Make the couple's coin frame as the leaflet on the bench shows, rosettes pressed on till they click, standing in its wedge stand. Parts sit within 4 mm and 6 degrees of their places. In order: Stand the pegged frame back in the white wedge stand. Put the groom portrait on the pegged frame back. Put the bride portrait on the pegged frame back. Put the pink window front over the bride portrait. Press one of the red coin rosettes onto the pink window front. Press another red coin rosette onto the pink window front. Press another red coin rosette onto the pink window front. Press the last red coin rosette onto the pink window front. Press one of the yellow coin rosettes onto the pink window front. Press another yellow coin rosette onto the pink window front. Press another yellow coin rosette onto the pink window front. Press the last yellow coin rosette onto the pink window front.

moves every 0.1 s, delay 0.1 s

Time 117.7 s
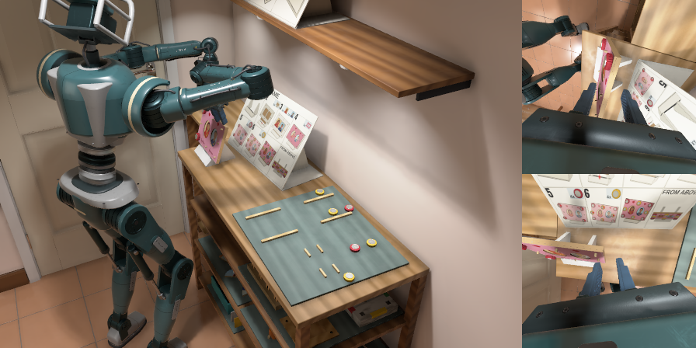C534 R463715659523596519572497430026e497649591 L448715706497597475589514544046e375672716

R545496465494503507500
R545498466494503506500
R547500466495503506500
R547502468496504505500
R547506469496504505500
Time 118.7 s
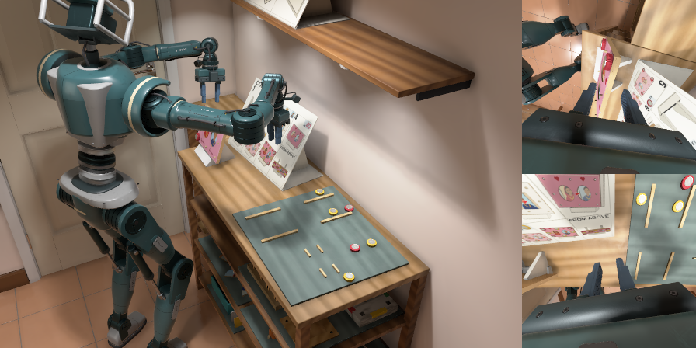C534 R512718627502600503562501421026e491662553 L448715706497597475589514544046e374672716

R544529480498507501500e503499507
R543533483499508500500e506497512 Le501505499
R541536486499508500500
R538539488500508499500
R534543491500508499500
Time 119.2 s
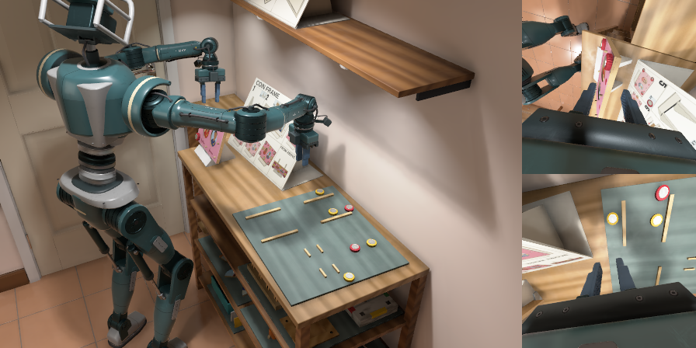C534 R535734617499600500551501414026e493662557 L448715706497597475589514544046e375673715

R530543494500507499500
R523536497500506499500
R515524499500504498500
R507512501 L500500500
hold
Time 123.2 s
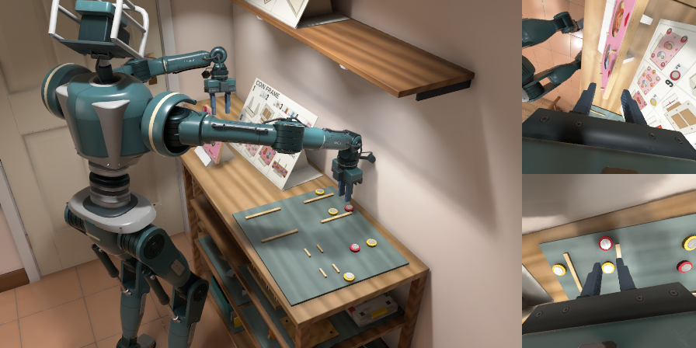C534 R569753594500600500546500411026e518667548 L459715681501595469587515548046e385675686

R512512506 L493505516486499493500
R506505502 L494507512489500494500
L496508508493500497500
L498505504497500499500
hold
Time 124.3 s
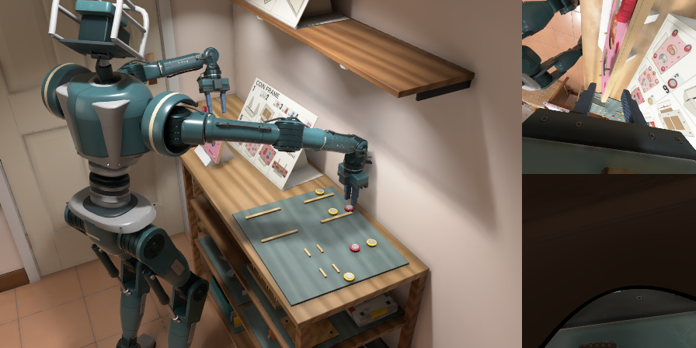C534 R574759597500600500546500411026e518672557 L456719688512585449588515545046e380680688

R499513500 L503518485498502505491
R500510500 L502523483497501508500
R500506500 L501524483496500509483
R500503500 L500520487496500508500
L500513492498500506500
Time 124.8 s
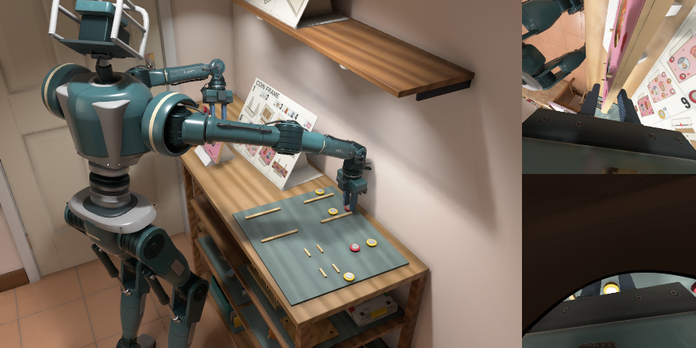C534 R573765596500600500546500411026e518675559 L457729680502583445587526542028e386684683

L500507496499500503500
hold
hold
hold
hold
hold
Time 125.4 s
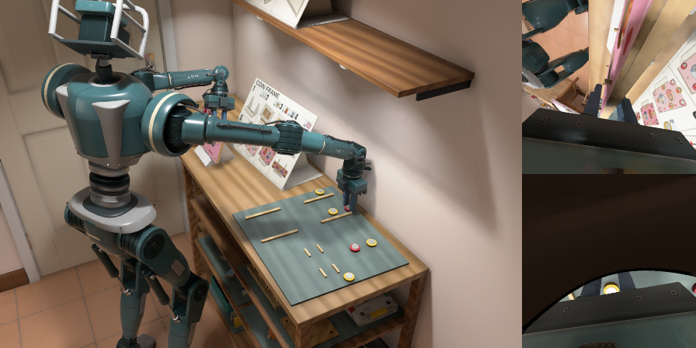C534 R573765596500600500546500411026e518675559 L457732678498582443585531542026e389685681

L501500501
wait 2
L500500500
hold
R500501500501500500474 L500500500500500500474
hold
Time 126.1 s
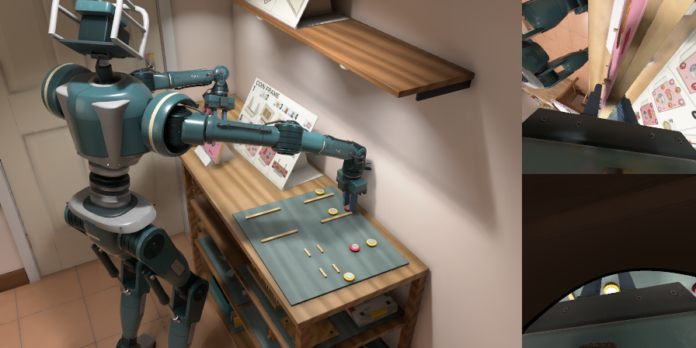C534 R573765596500600500546500411026e518675559 L458732678498582443585531542026e389685680

hold
hold
hold
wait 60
R500494501 L500501500
R498486502500500499500 L500502500
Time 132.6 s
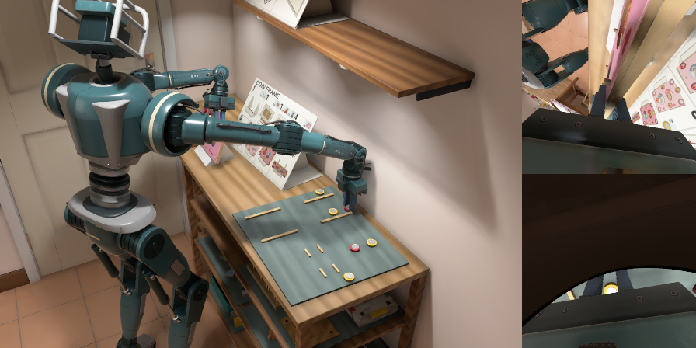C534 R573765596500600501546500411021e518675559 L458732678498582443585531542012e389685680

R491480510501499496500 L500504500
R482478518503498493500 L500506500
R471480526504497489500e498479472 L500507500
R463482529505496487500e496482473 Le500501499
R457485530504495487500e496490477 L500508500
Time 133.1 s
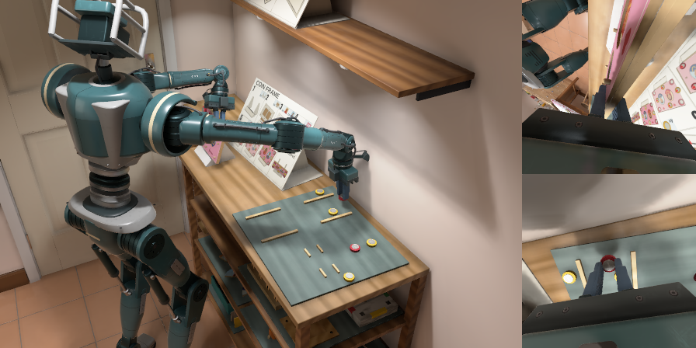C534 R566755602510599504548498412021e518667549 L458732678498582443585531542012e390684680

R455487527503496487500e497498483
R453486525503496486500e498500489
R453487523503496487500e500500497
R452488522502495487500
R451489521501495487500
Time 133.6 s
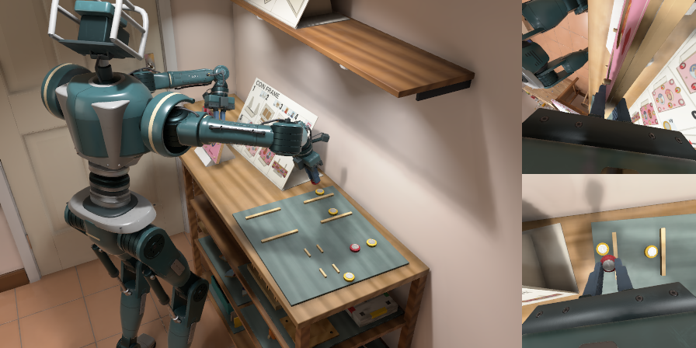C534 R542748615534593512553492416021e516664541 L458732678498582443585531542012e390684680

R451489520500496487500
R451490518500496487500
R449491518500495487500e505501543
R449491518500495488500e502502552
R450490518499495488500e498504560
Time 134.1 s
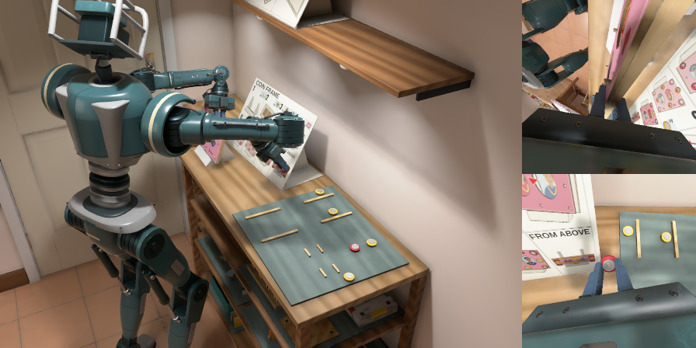C534 R515742625554582517557479421021e518665555 L458732678498582443585531542012e390684680

R450491518498495488500e492507567
R449491519498495487500e485507574
R450491519499495487500e475510575
R450491520498494486500e467510574
R451491522498493486500e457503573
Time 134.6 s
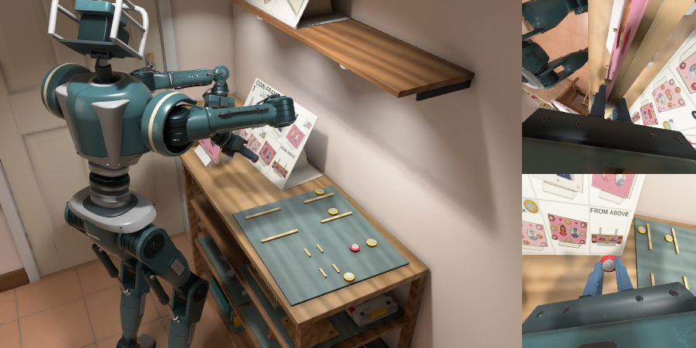C534 R489736633570568522558465426021e512669591 L458732678498582443585531542012e390684680

R451490526498493486500e443486575
R453490528497492486500e432474569 Le499504499
R456489533497491485500e429475556
R461489538497490485500e434479540
R471488544497489486500e442479527
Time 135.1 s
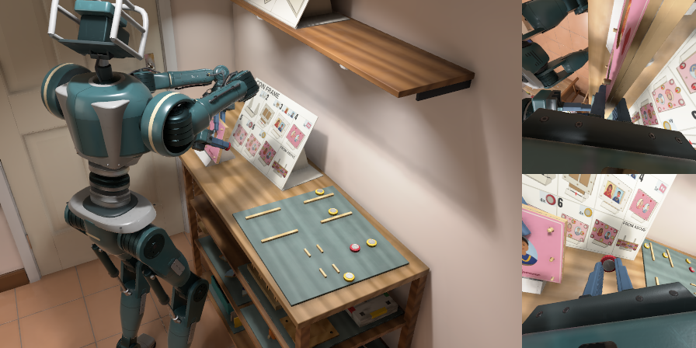C534 R464731646582549530555447436021e481662626 L458732678498582443585531542012e390684680

R482488547497489487500e456483516
R494491539498491490500
R500495528498493494500
R502498514499496498500
hold
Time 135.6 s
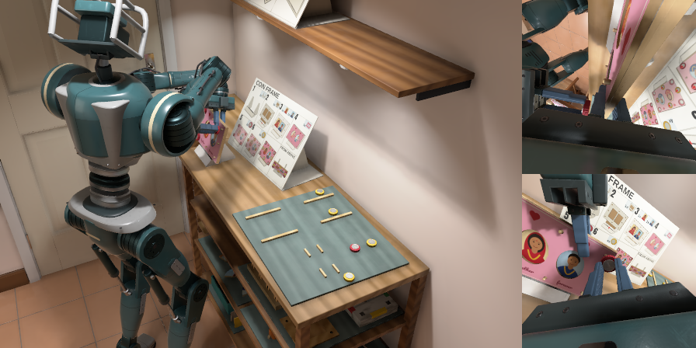C534 R455726666585533542552433447021e462655634 L458732678497582443585531542012e390684680

hold
R501501501500500500500
hold
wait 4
R503502502
R505504503500501500500
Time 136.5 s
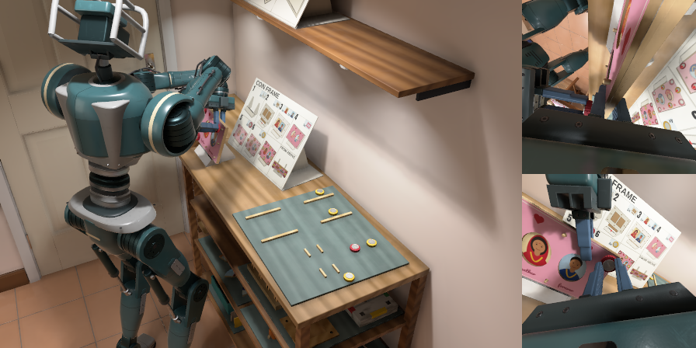C534 R455726667584532543553433448021e462655634 L458732678497582443585531542012e390684680

R506505504
R507505504
R506504503
R505503503
R503502502
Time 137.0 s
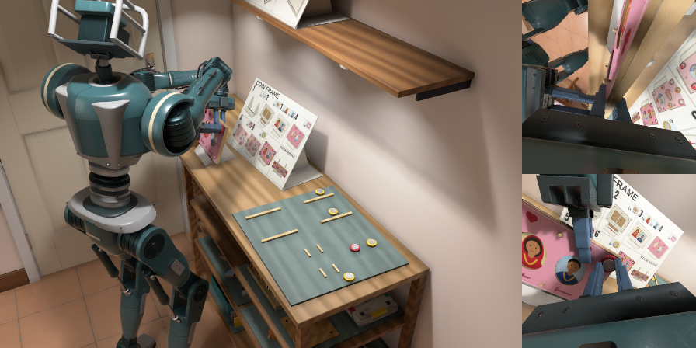C534 R458728669585532543552433447021e463656634 L458732678497582443585531542012e390684680

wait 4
R501501502
hold
hold
hold
R502501502
R503502503
R506503504
R510504506
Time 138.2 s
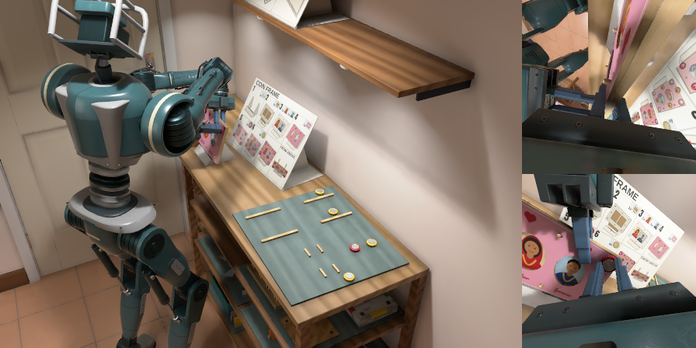C534 R459728669585532542552433447021e463656634 L458732678498582443585531542012e390684680

R513506507
R513506507
R512507507
hold
hold
R506505504
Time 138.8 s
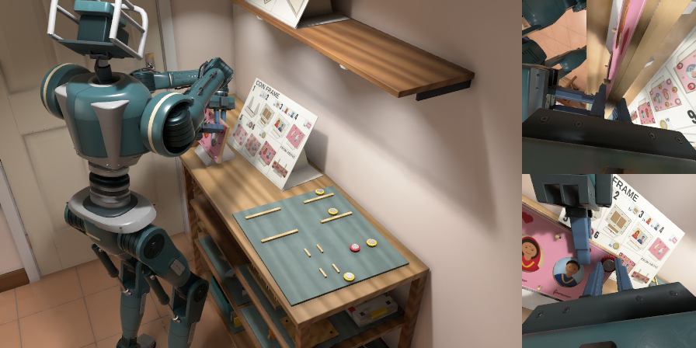C534 R460728670585531543552433447021e464657633 L458732679500582443584531544012e390684680

R502503502
R498502500
R495500499
R494500499
hold
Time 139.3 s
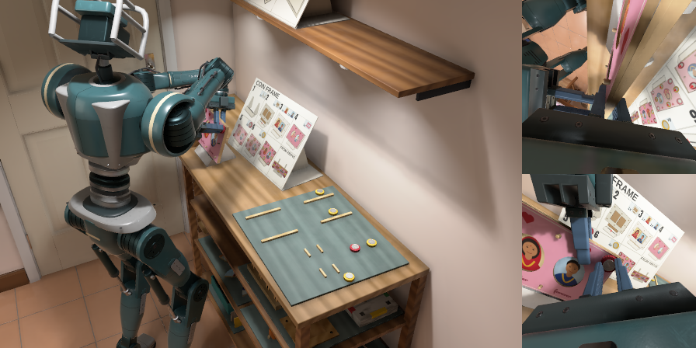C534 R459728669585532542552433447021e464657633 L458732679498582443585531542012e390684680

hold
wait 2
R497500500500500501510
R497500500500500501505
hold
hold
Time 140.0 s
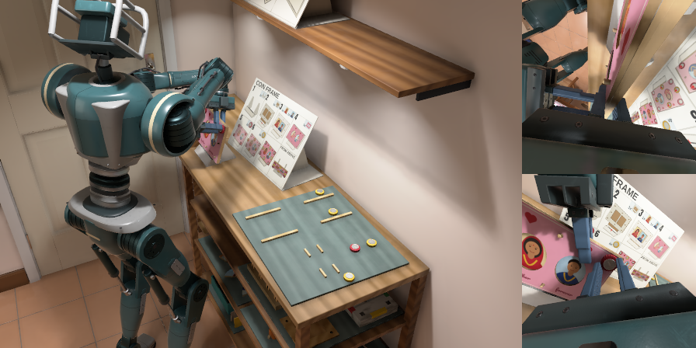C534 R458728669585533542552433447026e464657633 L458732679498582443585531542012e390684680

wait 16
R496499497e496498501
R491499492498500500500e493497502
R491501481494500502500
R497505470490500503500
R513509463487499506500
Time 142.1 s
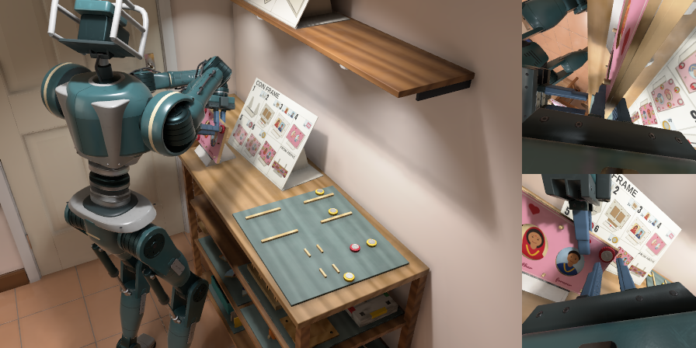C534 R455728663584536540553431451026e462656634 L458732679498582443585531542012e390684680

R527512462484498507500
R540512466483498508500e545484476
R546511470484497509500e546479469
R549510473486497509500e549479462
R551509474486496509500e556489450
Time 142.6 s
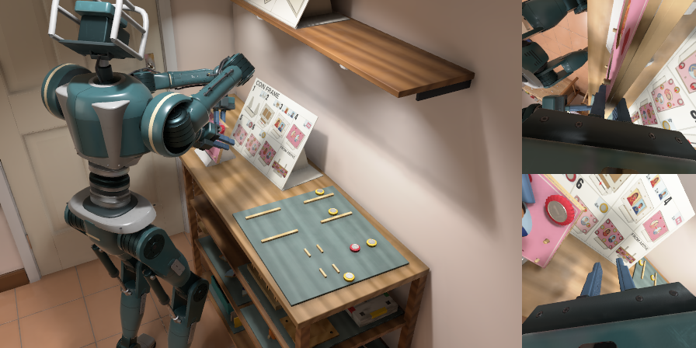C534 R473733645576557531564428473026e481650624 L458732679498582443585531542012e390685680

R551509475487495509500e561501436
R550510475488494509500e559509424
R549510473489494509500e550513415
R549509472489494509500e538516410
R548509472490493509500e525519409
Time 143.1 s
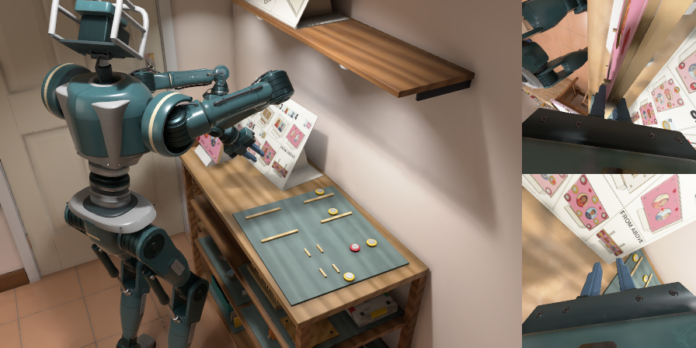C534 R498738632562574524577437496026e511650590 L458732679498582443585531542012e390684680

R548510471491493509500e513523410
R547510469491492508500e502523417
R546510466491492508500e493524426
R544510465491492509500e488521435
R542511463491491509500e485517446
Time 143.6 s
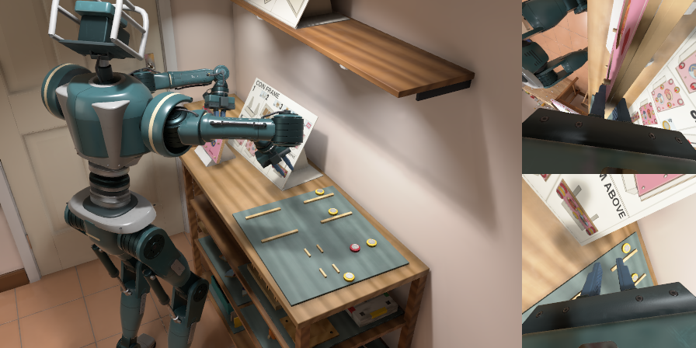C534 R523742617547586518585450516026e517661545 L458732679498582443585531542012e390684680

R540510461492491509500e484510458
R539510460493491509500
R537510460493490508500
R535512457493490508500
R534511455493490509500
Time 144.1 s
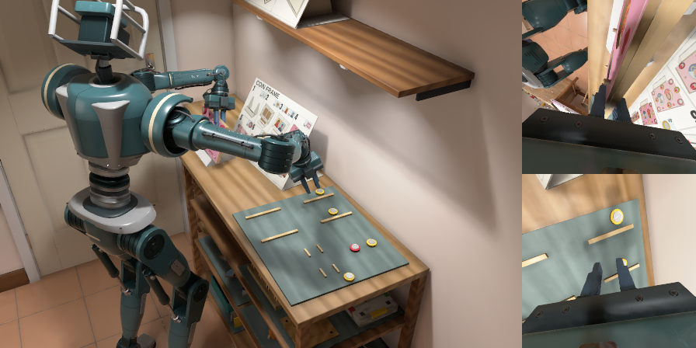C534 R544748596530595512588468536026e510667524 L458732679498582443585531542012e390685680

R531511455494490508500
R530511453494490508500
R527511453495490508500
R526511452495490508500
R524511451495490508500
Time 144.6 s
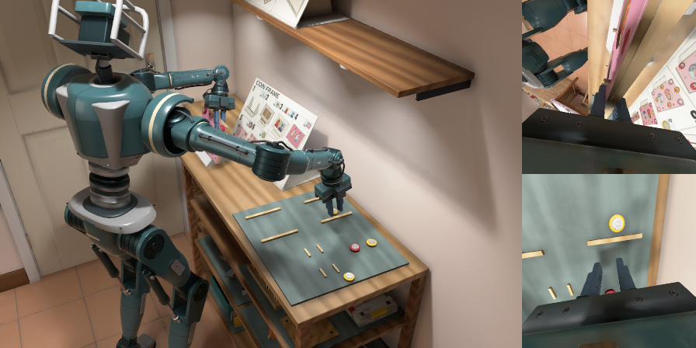C534 R560753572513599507583485553026e506668518 L458732679498582443585531542012e390685680

R522511451495491507500
R520511452495491507500
R516508462496493505500
R510505475498495503500
R505502488499497502500
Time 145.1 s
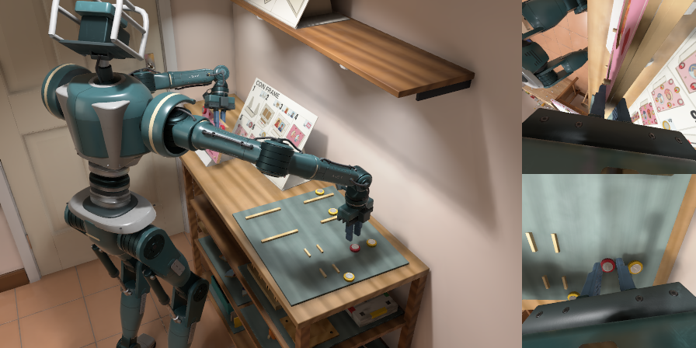C534 R570758549501600501576499565026e509668522 L458732679498582443585531542012e390685680

R502501496
hold
hold
hold
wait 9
R501506500
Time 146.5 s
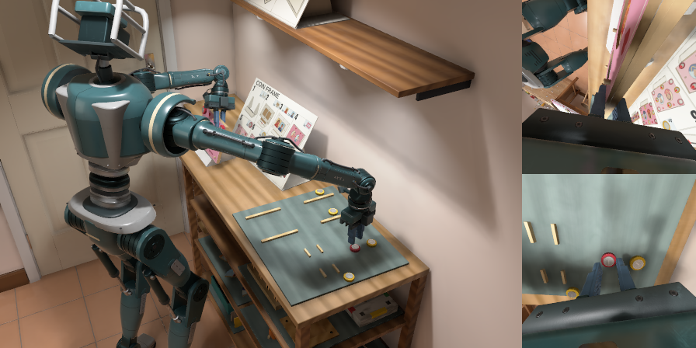C534 R571759547500600500575500567026e509668523 L458732679498582443585531542012e390685680

R501511499
R501514498
R501513499
R501510500
R501507501
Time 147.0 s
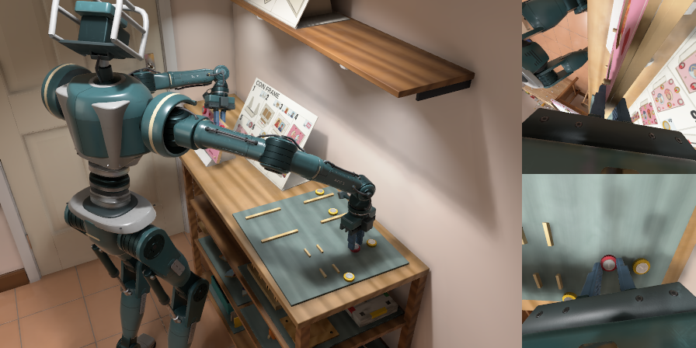C534 R571764546500600500575500566026e511668526 L458732679498582443585531542012e390685680

R500504501
hold
hold
R500503500500500500474
hold
hold
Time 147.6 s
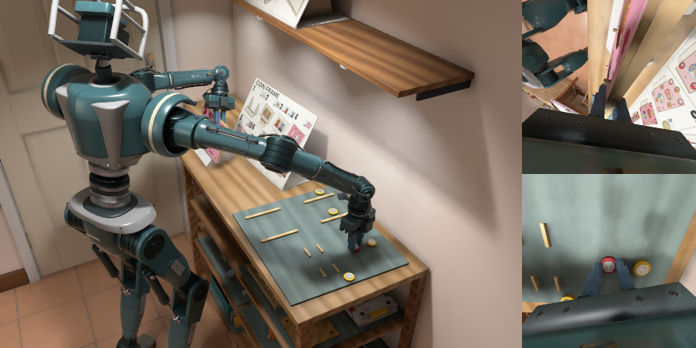C534 R571765546500600500575500566022e511669527 L458732679498582443585531542012e390685680

hold
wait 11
R500495501
R499488504
R494482516501500498500
R489482530502499496500
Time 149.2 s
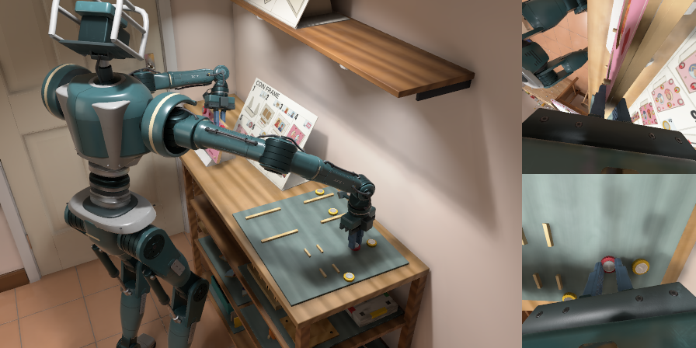C534 R571762547500600500575500567021e510668525 L458732679498582443585531542012e390685680

R483484543503499494500
R479487550503499492500
R476489552503499491500
R473490552504498492500
R471491549504498492500
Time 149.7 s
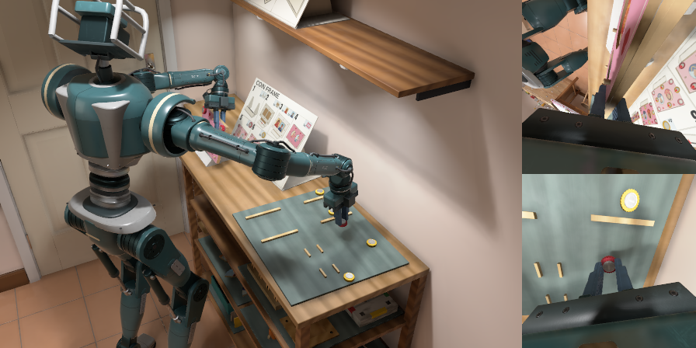C534 R561754568512599505573487568021e506668517 L458732679498582443585531542012e390685680

R469490549504498491500
R467491548503498491500
R465492547503498491500
R464492545503498490500
R462492543503498490500
